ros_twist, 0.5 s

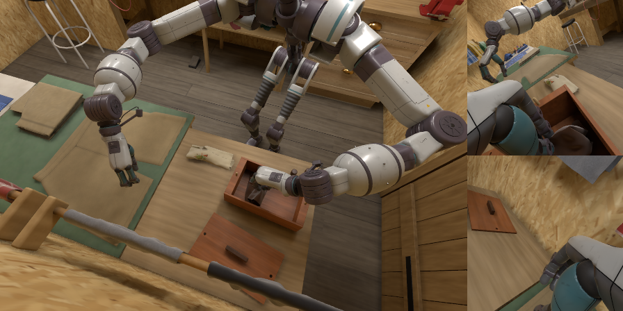R 912 -126 934, 9 10 -99, 67 73 14, 35, tips 21 30 153, 30 86 154, 5 85 154. L 652 274 896, 2 -15 -99, -21 96 -15, 0, tips 21 -43 154, 29 -63 155, 7 -61 154. Camera 974 356 1690, -40 -27 -88, -59 81 2

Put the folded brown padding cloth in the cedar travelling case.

right_twist: {linear: {x: 0.000, y: 0.000, z: 0.000}, angular: {x: 0.00, y: 0.00, z: 0.00}}
right_gripper: {position: 0.035}
right_thumb: {thumb_x: 0.000, thumb_y: 0.000, thumb_z: 0.000}
right_index: {index_x: 0.000, index_y: 0.000, index_z: 0.000}
right_middle: {middle_x: 0.000, middle_y: 0.000, middle_z: 0.000}
left_twist: {linear: {x: -0.016, y: 0.068, z: -0.063}, angular: {x: -0.21, y: -0.05, z: 0.00}}
left_gripper: {position: 0.000}
left_thumb: {thumb_x: 0.000, thumb_y: 0.000, thumb_z: 0.000}
left_index: {index_x: 0.000, index_y: 0.000, index_z: 0.000}
left_middle: {middle_x: 0.000, middle_y: 0.000, middle_z: 0.000}
